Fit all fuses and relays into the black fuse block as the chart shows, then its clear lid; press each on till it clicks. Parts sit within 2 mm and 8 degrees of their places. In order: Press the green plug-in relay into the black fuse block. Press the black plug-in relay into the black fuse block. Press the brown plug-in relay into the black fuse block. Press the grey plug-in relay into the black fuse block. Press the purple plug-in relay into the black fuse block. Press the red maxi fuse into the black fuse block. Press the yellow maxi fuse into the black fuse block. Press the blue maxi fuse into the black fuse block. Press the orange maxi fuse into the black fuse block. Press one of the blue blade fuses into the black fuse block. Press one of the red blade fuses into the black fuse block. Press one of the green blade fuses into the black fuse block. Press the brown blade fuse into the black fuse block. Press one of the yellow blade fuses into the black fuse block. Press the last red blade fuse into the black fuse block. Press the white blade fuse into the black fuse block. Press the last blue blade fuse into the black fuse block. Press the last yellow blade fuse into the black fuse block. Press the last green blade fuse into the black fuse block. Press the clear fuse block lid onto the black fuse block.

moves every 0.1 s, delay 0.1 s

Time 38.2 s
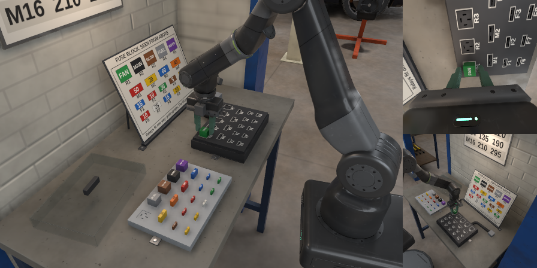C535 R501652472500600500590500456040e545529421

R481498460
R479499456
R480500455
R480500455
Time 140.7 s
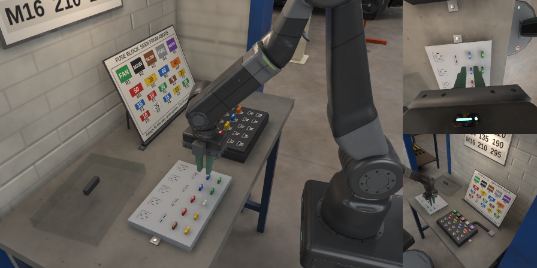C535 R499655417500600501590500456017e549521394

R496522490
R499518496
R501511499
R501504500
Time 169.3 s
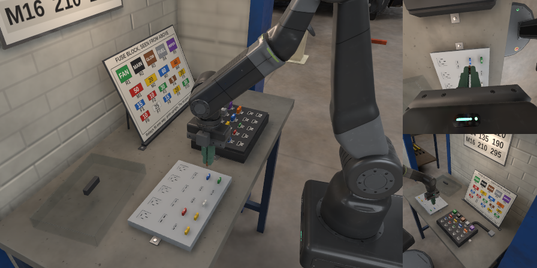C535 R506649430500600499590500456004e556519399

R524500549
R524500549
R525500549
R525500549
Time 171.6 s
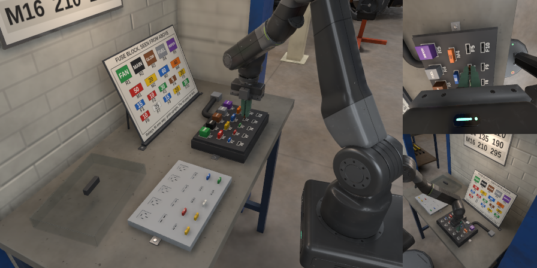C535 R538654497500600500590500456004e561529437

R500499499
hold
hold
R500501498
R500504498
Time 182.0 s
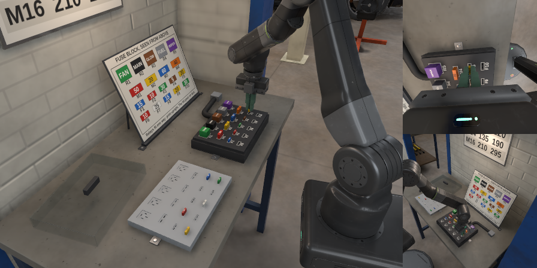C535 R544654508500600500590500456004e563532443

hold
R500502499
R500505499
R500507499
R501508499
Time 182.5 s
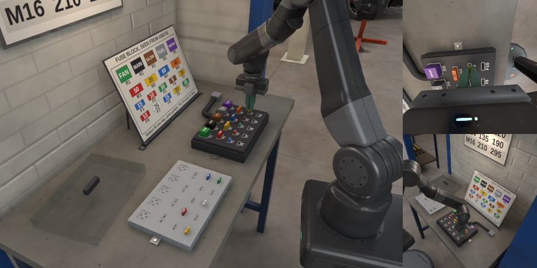C535 R544656508500600500590500456004e562533444

R501510499
R501513498
R500512498
R500508498
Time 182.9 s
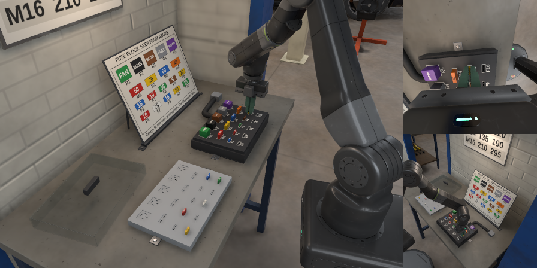C535 R544657508499600501590501456004e562533445

R500503498
R501499498
R501498498
hold
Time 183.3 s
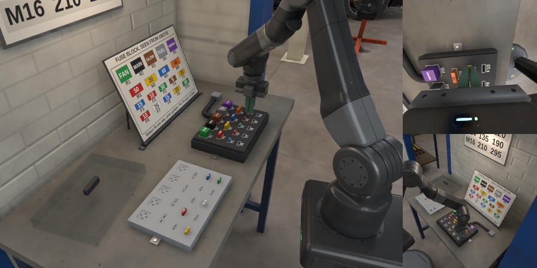C535 R544657508500600500590500456004e562533445

hold
R500498498500500500513
hold
hold
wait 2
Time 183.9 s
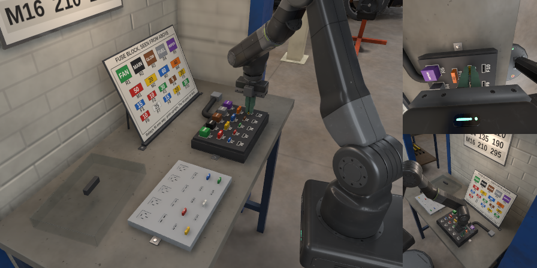C535 R544657508500600500590500456017e562533445

R501498499
R499495497
R497489491
R491487480
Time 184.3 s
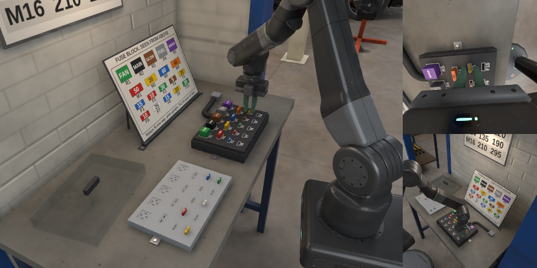C535 R543655507500600500590500456017e562532443

R484490467
R480495457
R479497453
R478498453
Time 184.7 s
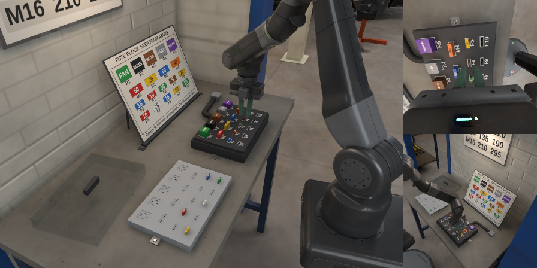C535 R535652490500600500590500456017e560526431

R477499453
R478500452
R478500452
R478499453
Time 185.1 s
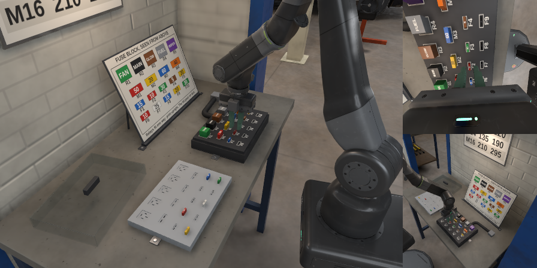C535 R525652469500600501590500456017e558522420

R478499453
R478499452
R477500452
R477500453
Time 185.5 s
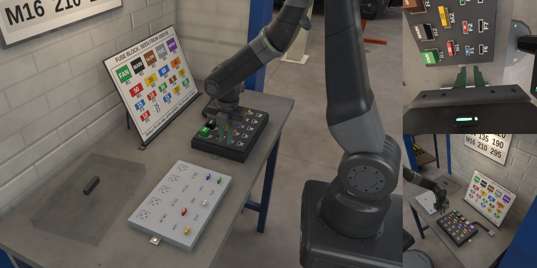C535 R515652449500600501590500455017e556520409

R478499453
R478499453
R477500453
R477500453
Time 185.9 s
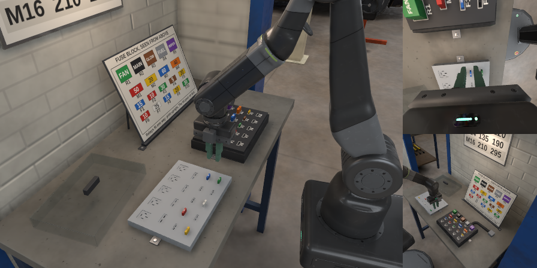C535 R505652428500600501590500456017e553520399

R477499454
R477500454
R477501453
R478503455
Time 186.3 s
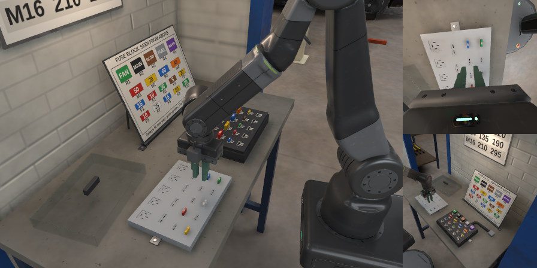C535 R495652408500600501590500456017e549521389

R480507458
R483513466
R488518476
R493519486
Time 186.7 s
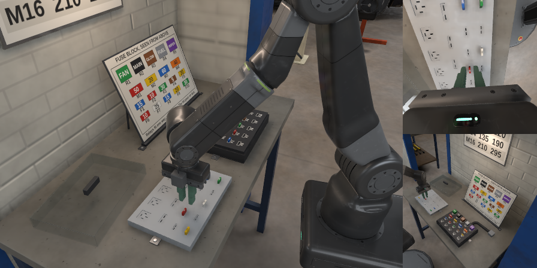C535 R488658392500600501590500456017e542525382

R498517495
R500511500
R501504501
hold
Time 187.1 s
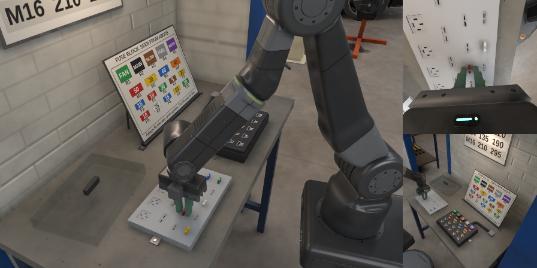C535 R487663391500600500590500456017e538527381

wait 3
R502500501
hold
hold
R501499501
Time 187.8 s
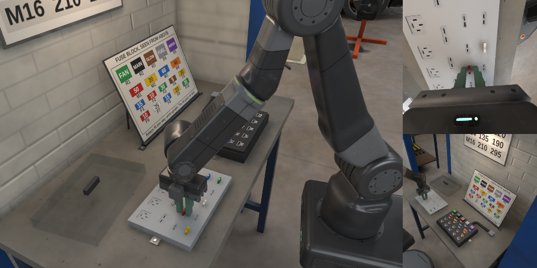C535 R487663392500600500590500456017e538527381

hold
R501499500500500500483
hold
hold
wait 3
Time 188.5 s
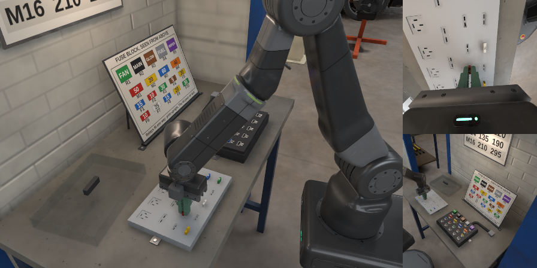C535 R487663391500600500590500456004e538527381

R502499500
R502491500
R503482502
R506476508
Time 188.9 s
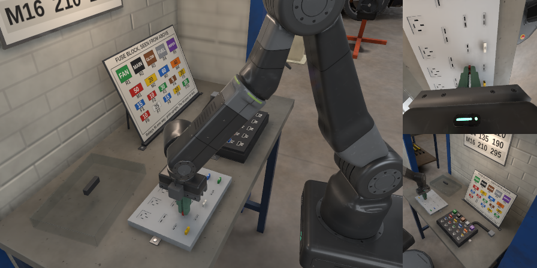C535 R488659392500600500590500456004e541526382

R510475516
R518479529
R525486539
R528493544
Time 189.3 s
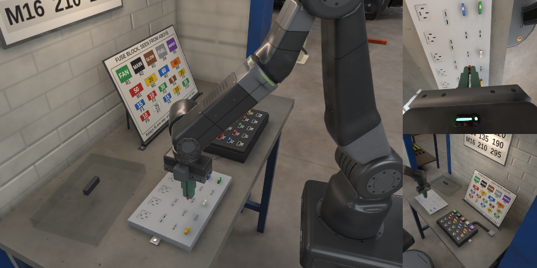C535 R493651401500600500590500456004e551520388

R529497544
R529499544
R528499545
R529500545
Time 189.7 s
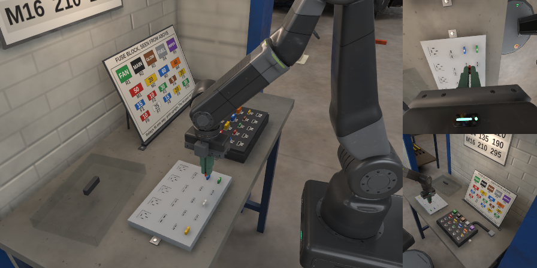C535 R507650423500600500590500456004e557518396

R529500545
R528500545
R528500545
R527501543
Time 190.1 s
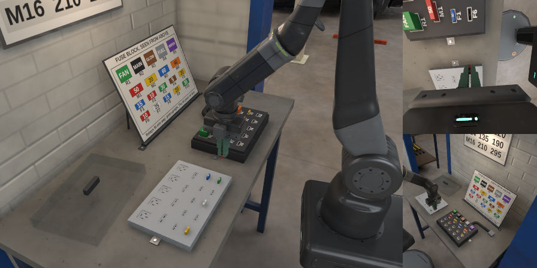C535 R517650440500600499590500456004e561518405

R525502540
R521503534
R517505527
R511507517
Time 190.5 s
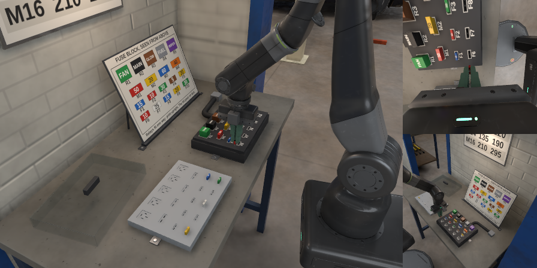C535 R528651456500600500590500456004e562519413

R506509509
hold
hold
hold
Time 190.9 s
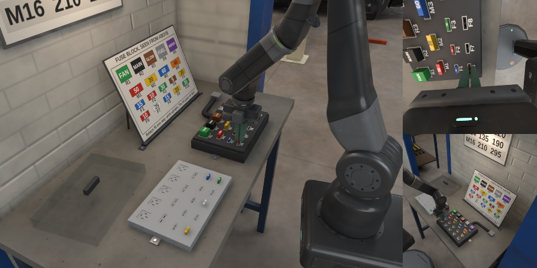C535 R530654460500600500590500456004e560520415

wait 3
R500500499
hold
R500500499
hold
hold
R500500499
R500501498
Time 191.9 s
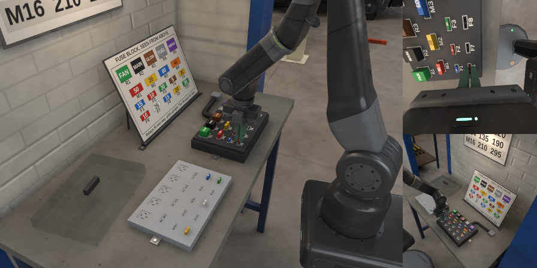C535 R530654460500600500590500456004e560520415

R500503498
R500503499
R500505500
R501508499
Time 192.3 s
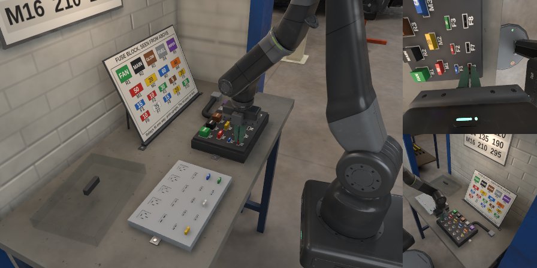C535 R529656459500600500590500456004e559521416

R501511499
R501513499
R500511499
R500509499
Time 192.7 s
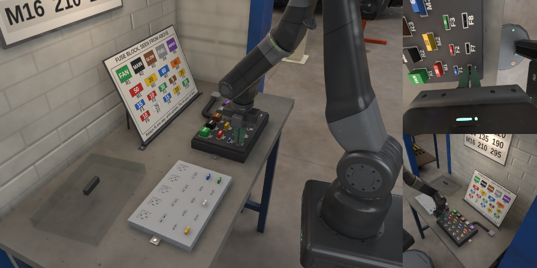C535 R529657460500600501590501456004e558522417

R500504499
R501500499
R501499499
hold
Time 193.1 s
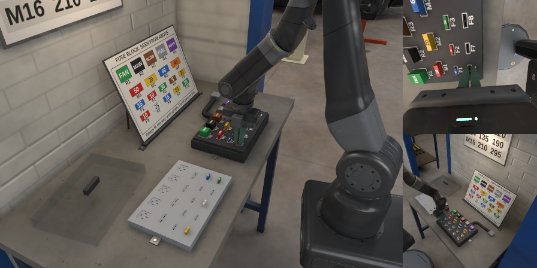C535 R529657460500600500590500456004e558522417

hold
R501498499500500500513
hold
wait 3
R500500499
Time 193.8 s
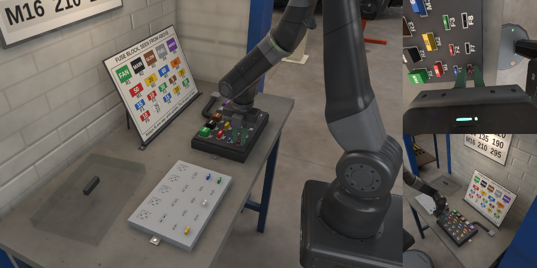C535 R530657459500600500590500456017e558521416

R498496496
R495489490
R491487478
R484491463
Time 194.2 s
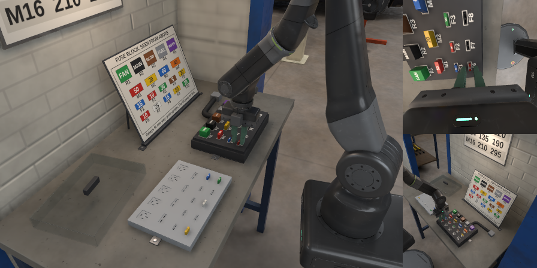C535 R528654457500600500590500456017e560519412

R479496454
R477498451
R477499449
R477499449
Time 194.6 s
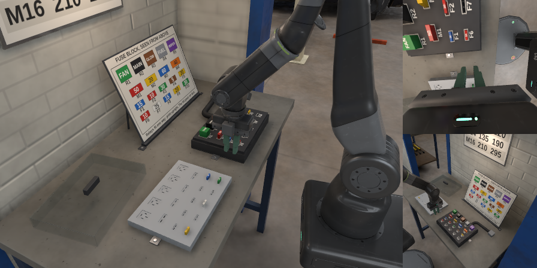C535 R517652434500600501590500456017e559518401

R477500450
R477501450
R477503451
R478506453
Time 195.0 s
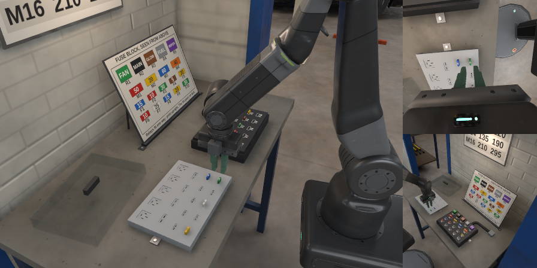C535 R508652415500600501590500456017e556518391

R481512460
R486519471
R492521483
R497518493
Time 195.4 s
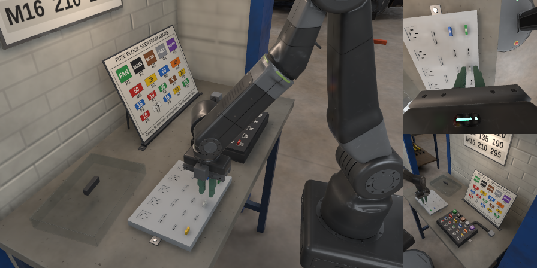C535 R501659400500600501590500456017e547522385

R500512499
R501505500
hold
hold
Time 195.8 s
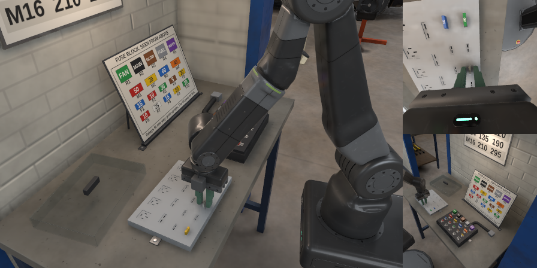C535 R501663399500600500590500456017e544524385

hold
hold
R501500501
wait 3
R501499500500500500483
hold
hold
R501500501
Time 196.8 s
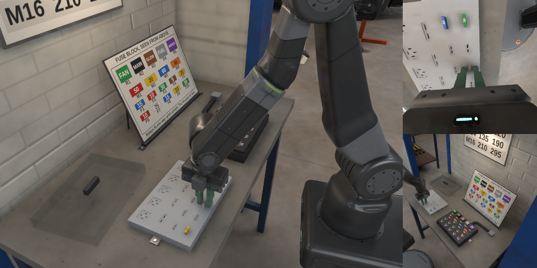C535 R501663399500600500590500456017e544524385

hold
hold
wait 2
R501495500
R501487500
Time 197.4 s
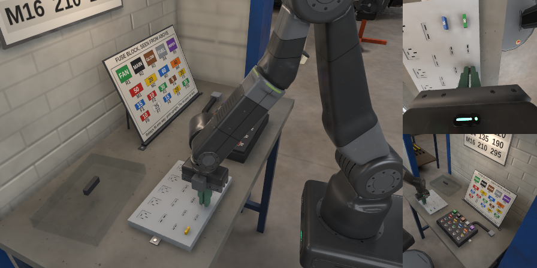C535 R501663399500600500590500456004e544523385

R503479504
R506473510
R511474522
R518480536
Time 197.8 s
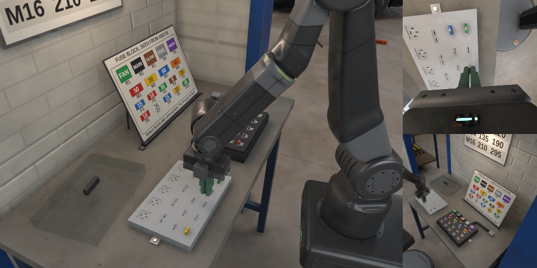C535 R503652404500600500590500456004e555519388

R522488545
R523495547
R523499548
R523500548
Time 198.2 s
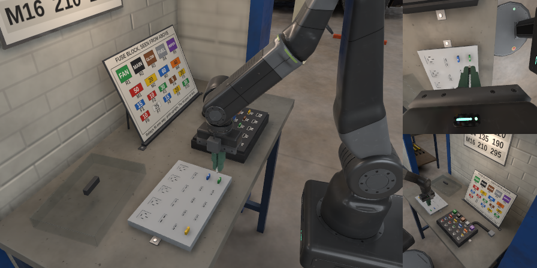C535 R513649424500600499590500456004e561517396

R524500548
R524500548
R523500548
R523500548
